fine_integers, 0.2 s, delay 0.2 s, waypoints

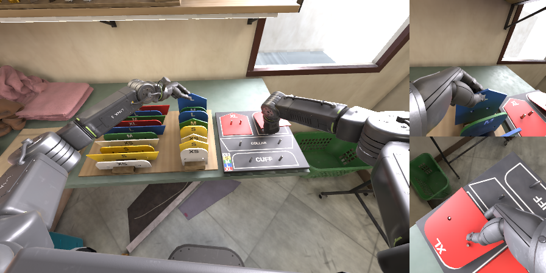R 657 -245 44, 76 4 -65, -57 -43 -70, 8, tips 17 25 106, 18 49 107, 6 43 104, -11 39 101, -23 42 91. L 671 116 166, 11 -77 -63, -99 -13 0, 0, tips 13 -34 104, 21 -44 106, 6 -44 104, -8 -34 50, -18 -33 45. Base. Head 4 51. Camera 129 6 582, 63 5 -78, 8 -100 0
65696,-24510,4430,-21121,13053,-9400,830,1745,2546,10611,1800,4940,10681,606,4333,10351,-1079,3931,10131,-2296,4215,9143,67107,11589,16618,18195,-15905,8690,0,1275,-3383,10425,2052,-4369,10593,579,-4442,10440,-830,-3375,5033,-1809,-3349,4534,0,0,0,761,8899

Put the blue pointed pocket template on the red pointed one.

64450,-24368,4311,-21322,13132,-9211,1332,1182,2645,10413,1793,5387,10567,479,5069,10484,-1088,5063,10166,-2356,5324,9144,66549,16111,24574,18166,-15919,8674,0,1866,-7084,8026,1444,-2424,9567,362,-2855,9444,-831,-3432,4820,-1817,-3521,4252,12,-15,-2,780,8902
